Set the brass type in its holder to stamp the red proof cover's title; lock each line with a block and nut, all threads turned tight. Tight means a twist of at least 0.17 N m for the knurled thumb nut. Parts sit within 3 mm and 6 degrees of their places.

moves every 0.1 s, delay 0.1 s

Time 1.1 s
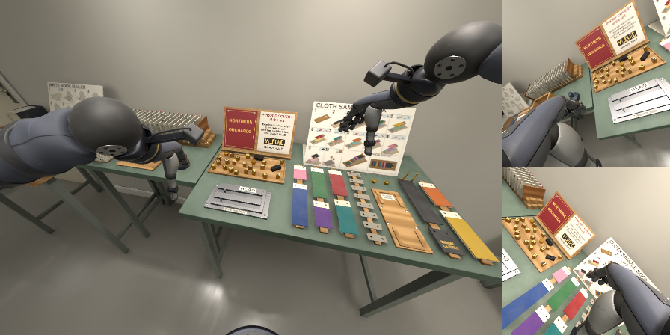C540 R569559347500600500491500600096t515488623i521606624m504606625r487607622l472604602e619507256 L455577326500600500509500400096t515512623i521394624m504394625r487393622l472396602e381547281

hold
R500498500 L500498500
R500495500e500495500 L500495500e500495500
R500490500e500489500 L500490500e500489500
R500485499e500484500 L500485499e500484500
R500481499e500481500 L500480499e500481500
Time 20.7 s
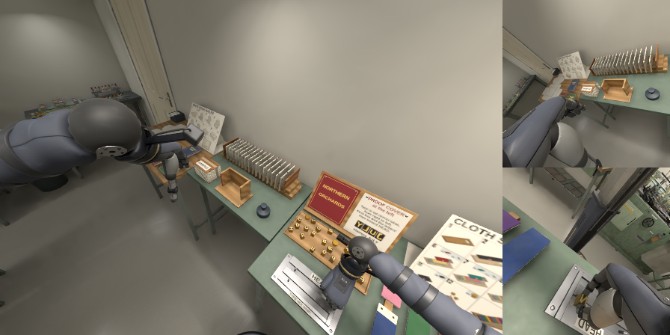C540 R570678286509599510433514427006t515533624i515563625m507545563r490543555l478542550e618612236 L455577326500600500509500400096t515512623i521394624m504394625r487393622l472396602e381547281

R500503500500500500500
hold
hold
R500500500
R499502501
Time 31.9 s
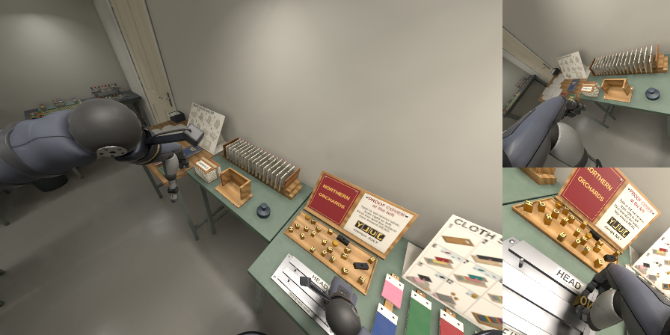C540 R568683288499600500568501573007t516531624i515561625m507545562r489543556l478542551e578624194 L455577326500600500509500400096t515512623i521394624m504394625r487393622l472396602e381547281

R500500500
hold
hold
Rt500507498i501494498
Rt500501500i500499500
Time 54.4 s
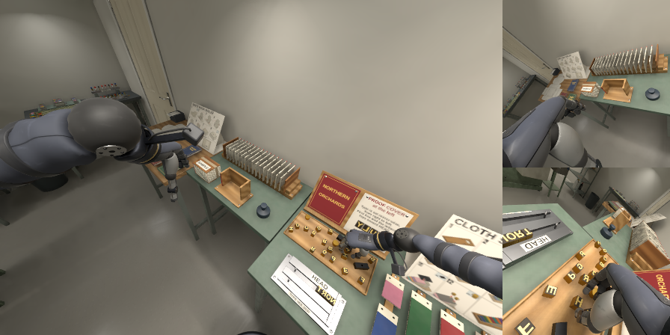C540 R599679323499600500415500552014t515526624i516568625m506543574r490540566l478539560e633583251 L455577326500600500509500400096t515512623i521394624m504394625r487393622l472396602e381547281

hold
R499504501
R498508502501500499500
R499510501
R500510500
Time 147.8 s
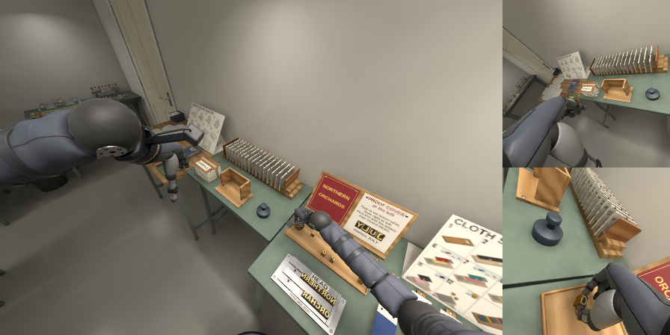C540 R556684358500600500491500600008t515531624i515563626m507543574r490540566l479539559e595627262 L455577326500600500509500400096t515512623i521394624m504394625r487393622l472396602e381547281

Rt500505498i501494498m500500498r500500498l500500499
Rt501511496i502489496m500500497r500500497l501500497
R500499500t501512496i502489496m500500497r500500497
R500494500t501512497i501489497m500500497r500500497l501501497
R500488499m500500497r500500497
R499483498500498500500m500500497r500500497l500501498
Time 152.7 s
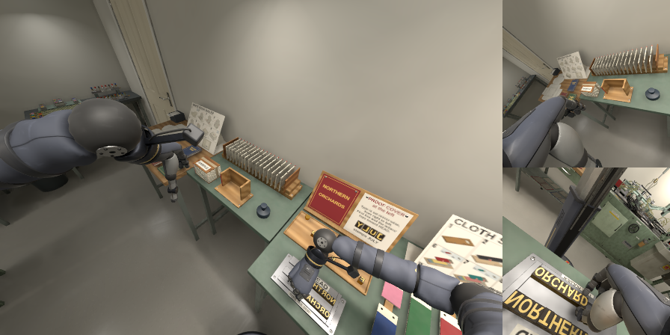C540 R545683293500600500432500427012t515528624i516565625m507545563r489543556l478542551e615608266 L455577326500600500509500400096t515512623i521394624m504394625r487393622l472396602e381547281

Ri500501500m500499506r500499504l500498504
Ri500502500m499499508r501497504l501497504
R500499500t500499500r500499506l501499505
Rm500500502
R500499500i499500500m500500502r500500502l500500503
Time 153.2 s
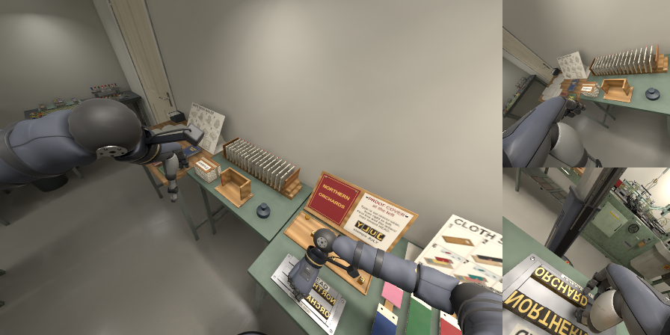C540 R545683293500600500432500427014t515527624i516568625m506543571r490540562l478539556e615608266 L455577326500600500509500400096t515512623i521394624m504394625r487393622l472396602e381547281

R500497500m500500502r500500502
R500492500m500500502r500500502l500500502
R501489500m500500502r500500502
R502491501m500501502l501500501
R508494503500501500500r500500501
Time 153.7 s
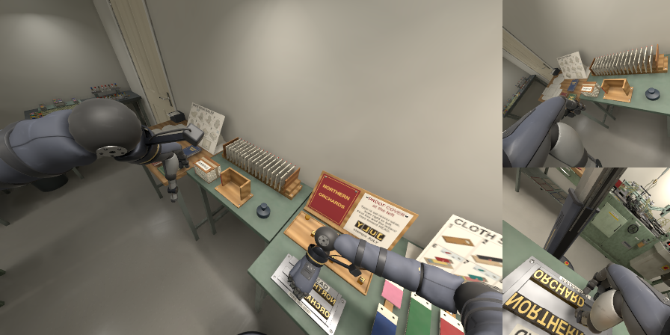C540 R545679293500600500432500427014t515526624i515568625m506543573r490540565l478539559e616607266 L455577326500600500509500400096t515512623i521394624m504394625r487393622l472396602e381547281

R521494507500503500500
R535494511500505500500
R547497515500506500500
R555500518500507500500
R558500519500508500500
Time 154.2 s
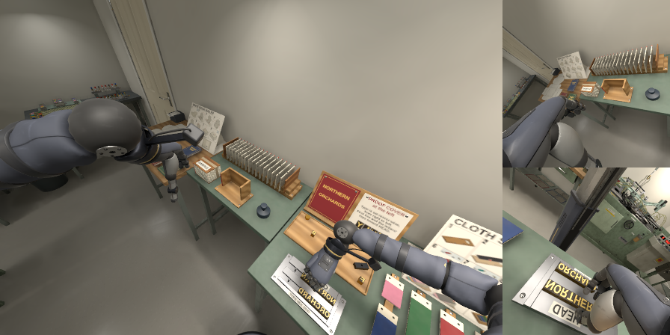C540 R563677299500600500426500433015t515526624i515568625m506543574r490540566l479539560e623600263 L455577326500600500509500400096t515512623i521394624m504394625r487393622l472396602e381547281

R558500520500508500500
R557500520500507500500
R557500519500507499500
R557500519500508499500
R557500519500508499500
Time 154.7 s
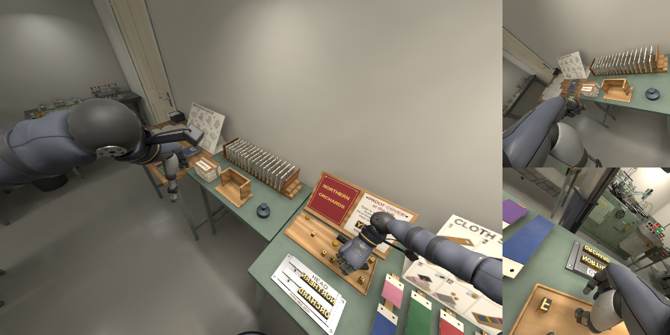C540 R595677309500600500417500444015t515526624i515568625m506543574r490540566l479539560e628591260 L455577326500600500509500400096t515512623i521394624m504394625r487393622l472396602e381547281

R557500520500508500500
R553501519500507500500
R544502515500506499500
R531504511500504499500
R516505506
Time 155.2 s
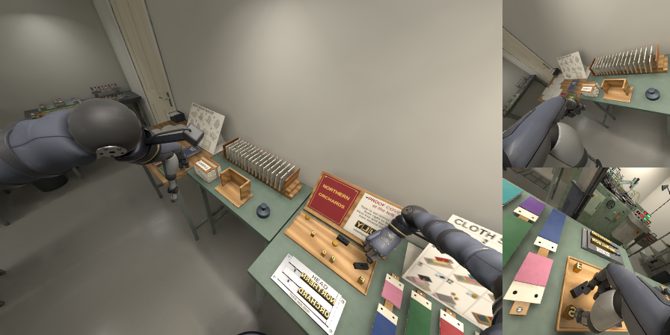C540 R623677318499600500410499456015t515526624i515568625m506543574r490540566l479539560e624594266 L455577326500600500509500400096t515512623i521394624m504394625r487393622l472396602e381547281

R505506502
hold
R500501500500500499500
hold
hold
R499504499
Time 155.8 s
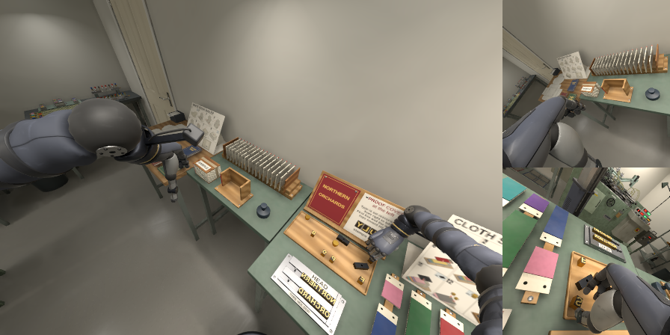C540 R626679320500600500410500457015t515526624i515568625m506543574r490540566l479539560e622596270 L455577326500600500509500400096t515512623i521394624m504394625r487393622l472396602e381547281

R498507498
R498510499
R500511500
R500508500
R500504500
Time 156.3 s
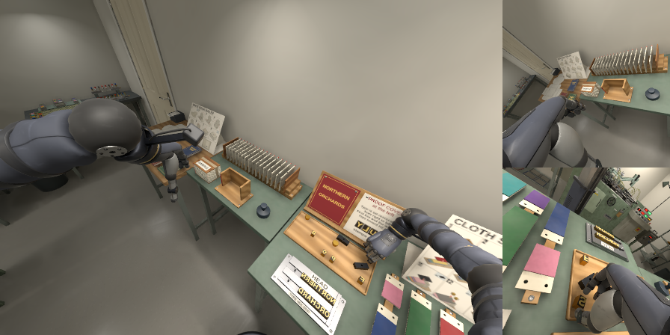C540 R625683319500600500410500457015t515526624i515568625m506543574r490540566l479539560e620598271 L455577326500600500509500400096t515512623i521394624m504394625r487393622l472396602e381547281

hold
hold
Rt500503500i500497500
R500500500t500504500i500496500
Rt500504500i500496500
Rt500504500i501495500
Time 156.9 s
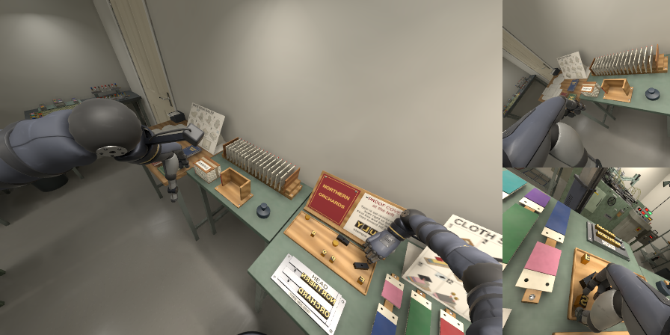C540 R625684319500600500410500457011t515529624i515566625m506544574r490540566l479539560e619599272 L455577326500600500509500400096t515512623i521394624m504394625r487393622l472396602e381547281

Rt500503500i501495500
Rt500501500i500498500
Rt500506498i500494498m500500499r500500499l500500499
Rt501511496i501490496m500500497r500500497l500500497
R500499500t501512496i502489496l501500497
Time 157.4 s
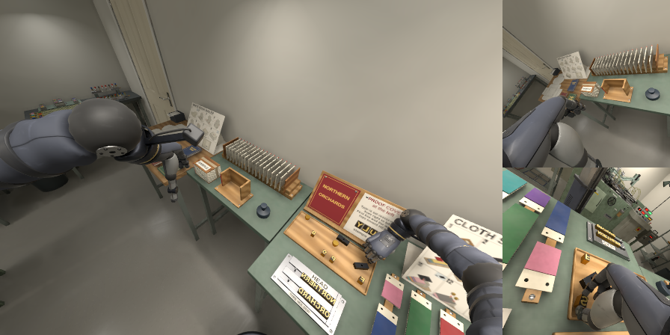C540 R625684319500600500410500457008t515531624i515562626m506544574r490540566l479539559e619599272 L455577326500600500509500400096t515512623i521394624m504394625r487393622l472396602e381547281

R500494500t501513497i502489497m500500497r500500497
R500488499t501512497i502489497m500500497r500500497l501501498e509490494
R498482498m500500497l500500498
R494480498m500500497r500500497l500500498
R485484496500498500500i501488496m500500497l500500498
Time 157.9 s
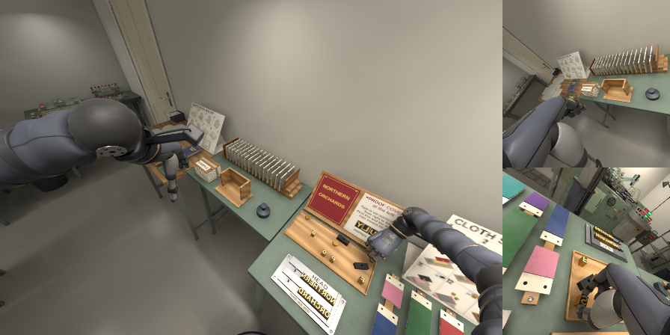C540 R625680319500600500410500457006t515532624i516562625m507544569r490540561l479540555e623595269 L455577326500600500509500400096t515512623i521394624m504394625r487393622l472396602e381547281

R473490492500496500500m500500497r500501497l500501498
R461495489500495500500
R452498487500494500500m500500497r500501498l500501498
R448499485500494501500
R448499485500494501500
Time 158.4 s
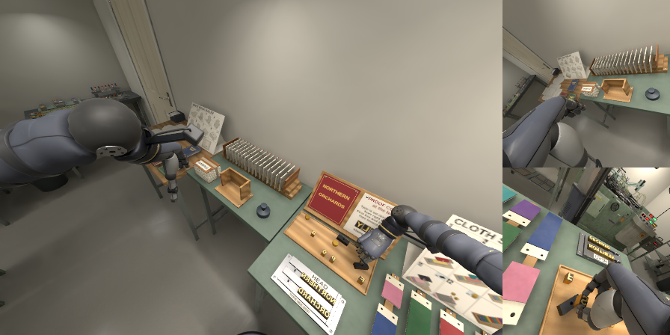C540 R608675315501600500413501450006t515532624i515562625m507544565r490541558l478541552e628591262 L455577326500600500509500400096t515512623i521394624m504394625r487393622l472396602e381547281

R449500485500493501500m500501499r499501499l500501499e499502500
R449500486500493501500
R449500486500493500500
R448500485500493500500r500502499
R448499485501494499500
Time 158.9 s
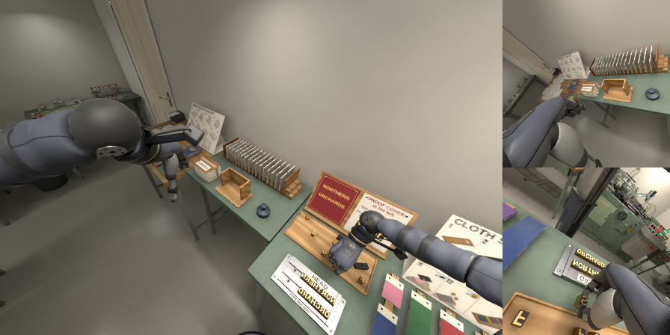C540 R579675306501600500421501439007t515532624i515562625m507545563r490542556l478542551e627593261 L455577326500600500509500400096t515512623i521394624m504394625r487393622l472396602e381547281

R448499485502494498500
R448500485503494497500
R450500486504494496500
R457501488505494496500
R466503490505495496500
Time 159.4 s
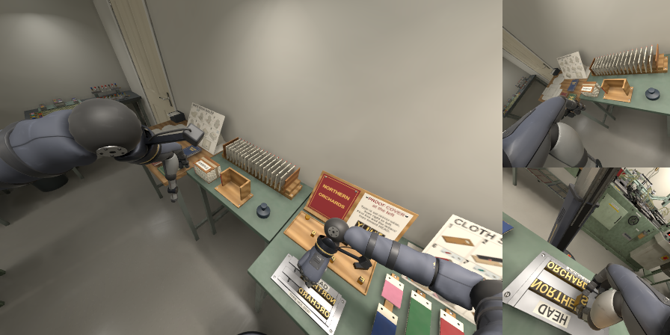C540 R551675299506600505429507430007t515532624i515562625m507545563r490543555l478542551e619603266 L455577326500600500509500400096t515512623i521394624m504394625r487393622l472396602e381547281

R480509494
R492513497501499499500
R498509498
hold
hold
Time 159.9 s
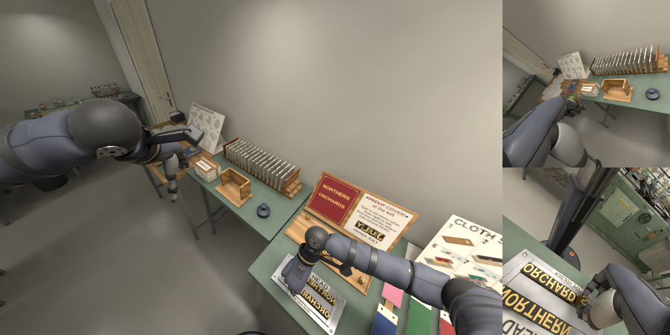C540 R541679296510599510433514427007t515532624i515562625m507545563r490543555l478542551e613610268 L455577326500600500509500400096t515512623i521394624m504394625r487393622l472396602e381547281

R500500500
hold
R500501500
R500502500
R499504499
R499505498
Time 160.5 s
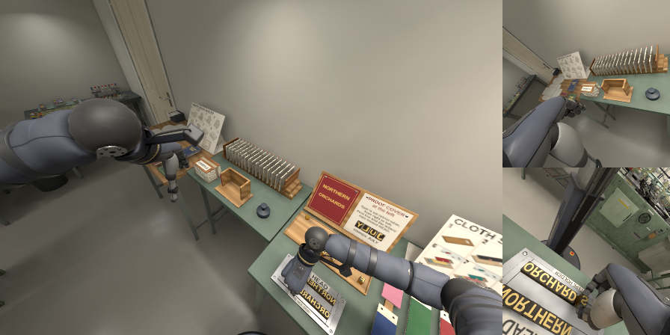C540 R541680296509599510433514427007t515532624i515562625m507545563r490543555l478542551e612610268 L455577326500600500509500400096t515512623i521394624m504394625r487393622l472396602e381547281

R501504500497500503500
R503504502493500506500
R504504501493500507500
R504503500495500505500
R503502499497500503500
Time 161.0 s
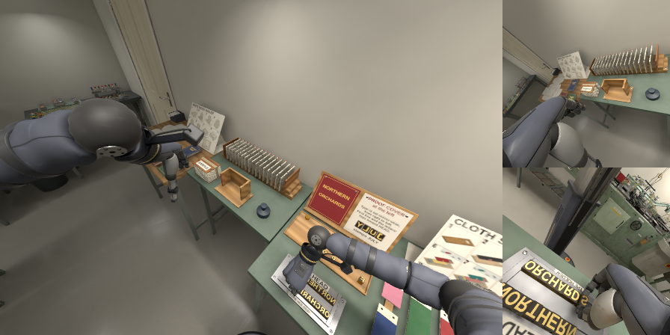C540 R542683296501600502432502427007t515532624i515562625m507545563r490543555l478542551e612610268 L455577326500600500509500400096t515512623i521394624m504394625r487393622l472396602e381547281

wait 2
Rt502510497i502490497
Rt501504499i501496499
Rt500499500i500501500
Rt500498500i500502500
Rt500497500i500503500
Rt500497500i500503500
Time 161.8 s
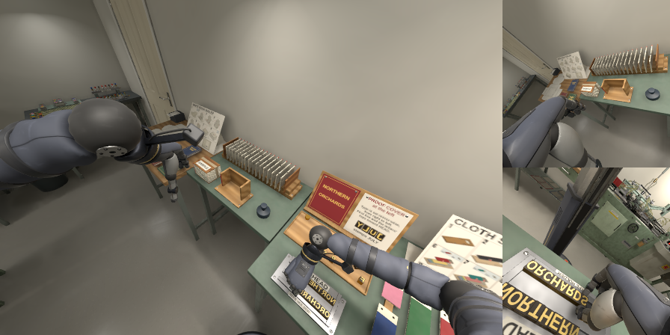C540 R542683295500600500432500427009t515530624i515564625m507545563r490543555l478542551e612610267 L455577326500600500509500400096t515512623i521394624m504394625r487393622l472396602e381547281

Rm500500501r500499501l500500501
Rt500498500m500499505r500498504l500498504
Rm500499506l500499503
R500499500i500501500m500500506r500498506l501499504
Rt500499500m500500502r500500504l500500503
